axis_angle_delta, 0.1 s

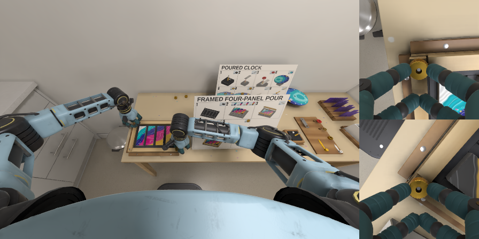R 342 -1 43, 0 -1 -100, 78 62 0, 15, tips 19 -16 131, 19 16 130, -19 6 128, -19 -6 127. L 479 266 43, 0 0 -100, -6 -100 0, 15, tips 18 15 131, 19 -16 131, -19 -6 127, -19 7 127. Base. Head 0 57. Camera 122 2 646, 54 0 -84, 0 -100 0

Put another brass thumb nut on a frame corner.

right position: -1.0 -0.4 0.0; rotation: 0.00 0.00 -1.00 35.9; gripper: 0.0; thumb: 0.0 1.1 -0.4; index: 0.1 -1.5 -0.6; middle: 0.0 -0.6 -0.2; ring: 0.0 0.6 -0.2
left position: 0.4 0.9 0.0; rotation: -0.02 -0.01 -1.00 36.3; gripper: 0.1; thumb: 0.0 -1.2 -0.4; index: 0.0 1.8 -0.7; middle: 0.0 0.6 -0.3; ring: 0.0 -0.4 -0.2
base: 0.0 0.0 0.0
head: 0.1 -0.1
